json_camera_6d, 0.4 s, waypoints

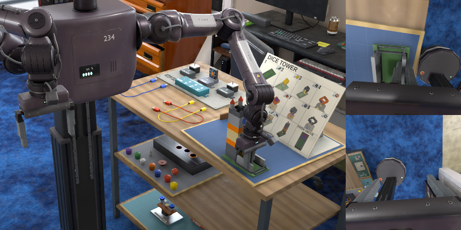R -312 52 1258, -2 88 48, -85 24 -48, 110. L 273 178 1826, -4 87 50, -80 27 -54, 7. Base. Camera 1861, 2 -88 -48
{"right": {"position": [-0.312, 0.052, 1.258], "rotation": [0.531, 0.415, -0.739, -0.847, 0.237, -0.476], "gripper": 0.110}, "left": {"position": [0.273, 0.178, 1.826], "rotation": [0.598, 0.419, -0.683, -0.800, 0.270, -0.535], "gripper": 0.007}, "base": [0.000, 0.000, 0.000]}

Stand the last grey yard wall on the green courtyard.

{"right": {"position": [-0.312, 0.052, 1.257], "rotation": [0.531, 0.414, -0.739, -0.847, 0.237, -0.476], "gripper": 0.110}, "left": {"position": [0.272, 0.180, 1.828], "rotation": [0.600, 0.393, -0.697, -0.800, 0.272, -0.535], "gripper": 0.007}, "base": [0.000, 0.000, 0.000]}
